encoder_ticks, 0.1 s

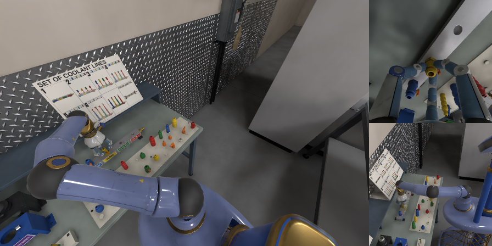R joints -44 64 -65 83 60 72 145, 594 72 65, 0 1 -100, -99 -11 0, 18, tips 0 -17 145, 19 5 146, -9 11 144. Torso joints 531. Base. Camera -10 91 730, 43 -52 -74, -77 -64 0
1549,2772,1306,2996,2725,2864,3700,18,0,-17,145,19,5,146,-9,11,144,531,0,0,2048

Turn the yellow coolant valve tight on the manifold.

1547,2793,1282,2989,2747,2884,3850,3,0,7,130,-18,-9,120,14,-12,123,531,0,0,2048
